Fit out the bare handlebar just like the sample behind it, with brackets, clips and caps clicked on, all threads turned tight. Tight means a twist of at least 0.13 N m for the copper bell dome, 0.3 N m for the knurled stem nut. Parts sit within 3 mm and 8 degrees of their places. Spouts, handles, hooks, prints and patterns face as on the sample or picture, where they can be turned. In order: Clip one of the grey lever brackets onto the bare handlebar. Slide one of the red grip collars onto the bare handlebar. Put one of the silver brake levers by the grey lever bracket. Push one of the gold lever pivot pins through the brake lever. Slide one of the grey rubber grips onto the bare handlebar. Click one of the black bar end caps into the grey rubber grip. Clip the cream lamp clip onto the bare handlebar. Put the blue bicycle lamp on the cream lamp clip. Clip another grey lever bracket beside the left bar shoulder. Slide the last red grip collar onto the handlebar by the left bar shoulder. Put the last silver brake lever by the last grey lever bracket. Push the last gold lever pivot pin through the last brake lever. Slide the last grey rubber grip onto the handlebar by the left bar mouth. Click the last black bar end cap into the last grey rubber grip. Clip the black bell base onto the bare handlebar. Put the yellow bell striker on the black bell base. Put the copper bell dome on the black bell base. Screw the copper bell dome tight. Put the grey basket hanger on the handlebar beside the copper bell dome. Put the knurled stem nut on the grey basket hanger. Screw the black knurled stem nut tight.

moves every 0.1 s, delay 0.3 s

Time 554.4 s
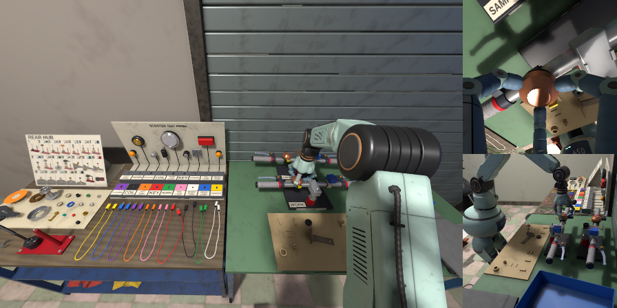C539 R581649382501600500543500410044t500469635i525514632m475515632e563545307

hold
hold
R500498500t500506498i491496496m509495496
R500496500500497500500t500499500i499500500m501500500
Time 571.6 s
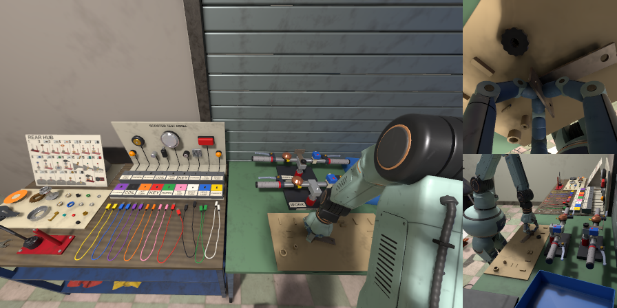C539 R585677329500600500530500405001t500492632i509506633m494502632e569535296

hold
R500495500t500507496i490494493m508496494
R500491500500501500500t500501500i499500500m501500500
R500493500t500498500i502501500m498501500
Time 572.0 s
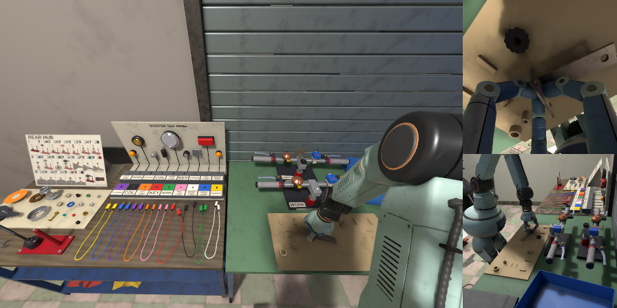C539 R585675329500600500530500405001t500492632i509506633m494502632e568534295

Rt500495500i504502500m497502500
Rt500490499i508504498m491506499
Rt500490500i509504498m489508500
Ri505502499
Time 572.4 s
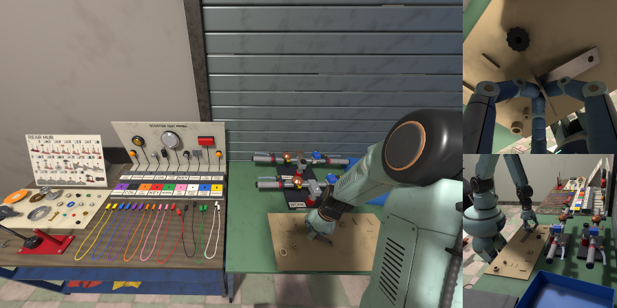C539 R585672329500600500530500404004t500491633i511508635m493502633e568532293

Rm496504501
R500502500500501500500
R498510499499504500500
R496519498499507499500
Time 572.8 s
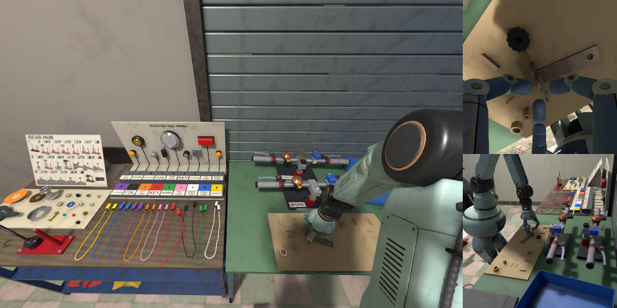C539 R585672329500600500530500404025t500480632i518511632m482509632e568532293

R497521498500505499500
R498517499
R500509499
R500502500
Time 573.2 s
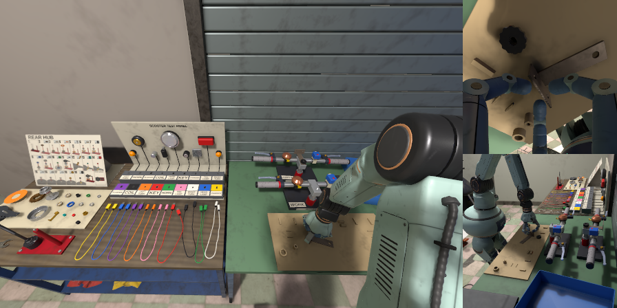C539 R584678328501600499523499403025t500480633i518510632m482510633e568535296

R500500500
hold
Rt500506500i496498500m504498500
hold
Ri496498500m504497500
